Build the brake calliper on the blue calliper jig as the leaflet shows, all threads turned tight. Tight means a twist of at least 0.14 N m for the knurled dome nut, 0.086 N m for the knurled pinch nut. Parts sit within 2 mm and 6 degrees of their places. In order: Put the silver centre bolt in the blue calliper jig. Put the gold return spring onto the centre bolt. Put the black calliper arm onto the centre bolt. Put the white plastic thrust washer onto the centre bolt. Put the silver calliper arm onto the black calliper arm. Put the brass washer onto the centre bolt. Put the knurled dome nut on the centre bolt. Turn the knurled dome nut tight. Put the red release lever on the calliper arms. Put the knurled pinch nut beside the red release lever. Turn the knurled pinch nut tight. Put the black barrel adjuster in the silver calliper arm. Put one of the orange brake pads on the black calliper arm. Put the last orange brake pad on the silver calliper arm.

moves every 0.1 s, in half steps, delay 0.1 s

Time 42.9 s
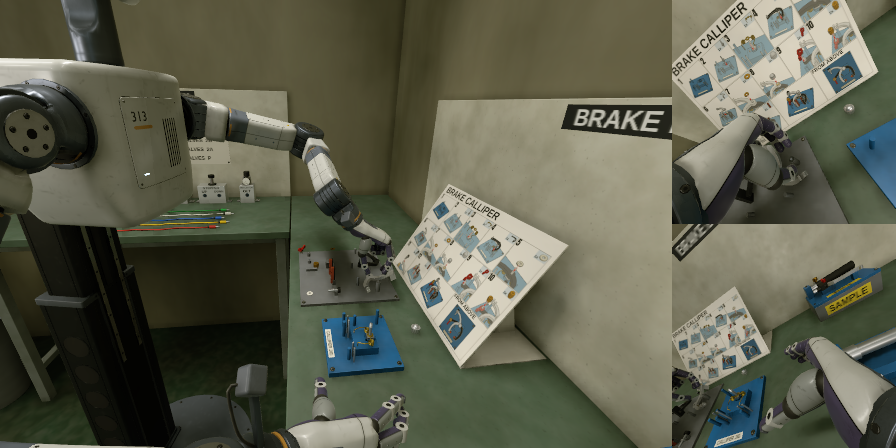C522 R509597327524536590597500474096t515488623i521606624m504606625r487607622l472604602e392576290 L527600423506600494401505486024t515473625i523434626m506434625r490459566l479461560e475529496

L520502609504518502500t500498500i500502500m500502500e449474581
L518504601504518500500t500493498i500505499m500505499r500500497l501500498e452480567
L517504593504516500500t500499500i500501500m500501500r500499500l501500500e455484557
L515506583502514500500e461484546
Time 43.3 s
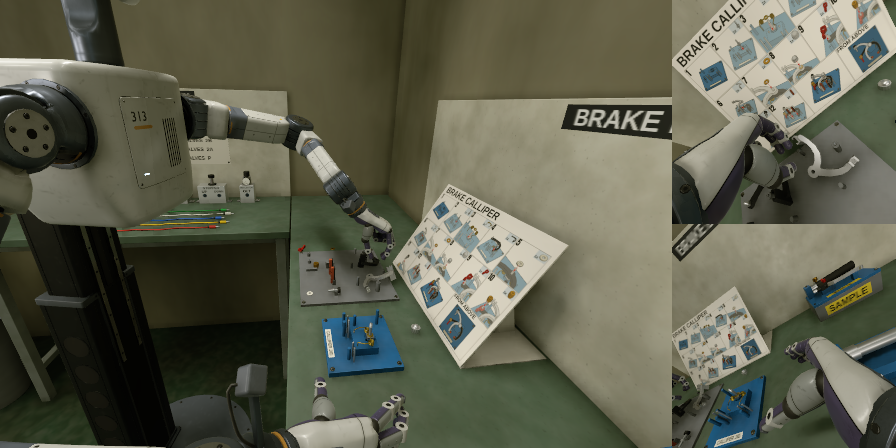C522 R509597327524536590597500474096t515488623i521606624m504606625r487607622l472604602e392576290 L531600444504600495400504498017t515469623i523437625m506437625r490460564l479461558e465524512

L514510571502514500500r500500502e468484536
L511518557502512500500
L506528538504512502500
L505530522504512502500
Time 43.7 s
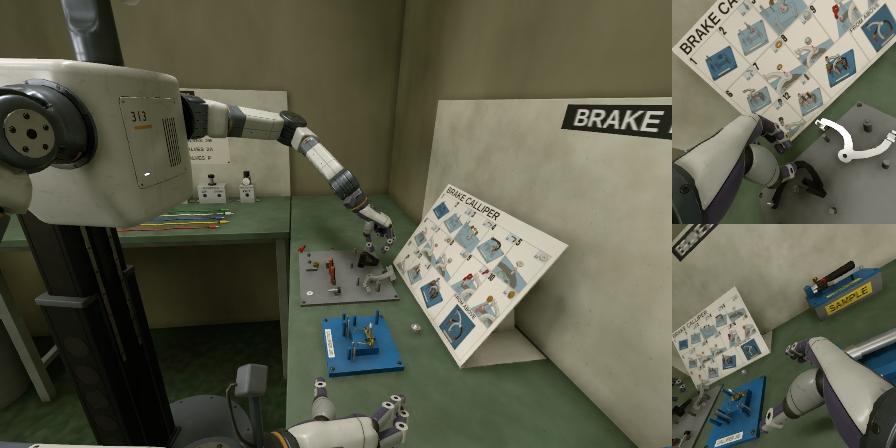C522 R509597327524536590597500474096t515488623i521606624m504606625r487607622l472604602e392576290 L533603457503600497400504508020t515471624i523436625m506436625r490460566l479461559e458521519

L502528506502510500500
L500518500
hold
hold
